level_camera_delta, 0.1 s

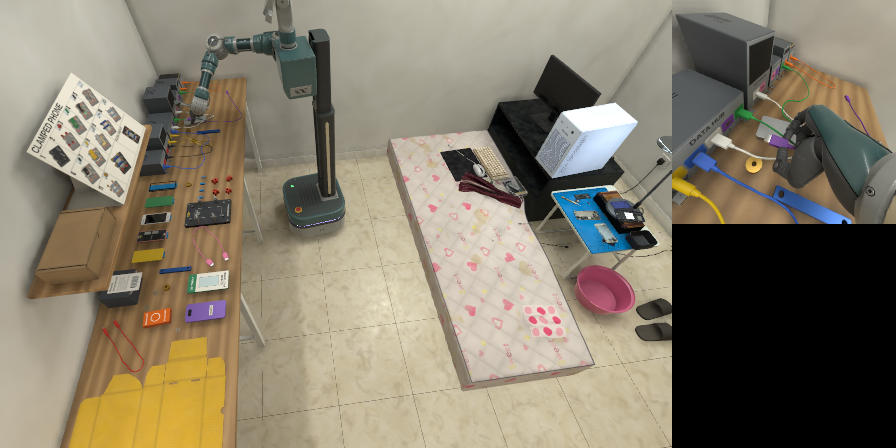R -805 1254 1664, -40 92 -1, -18 -7 98, 3, tips 19 34 106, 18 59 108, 6 45 63, -11 43 56, -22 42 51. Base. Camera 1305, -1 80 60, 100 1 0

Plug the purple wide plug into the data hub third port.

R462520504500505501497t502515492i503486492m500500500r500500500l500500500 B500500500
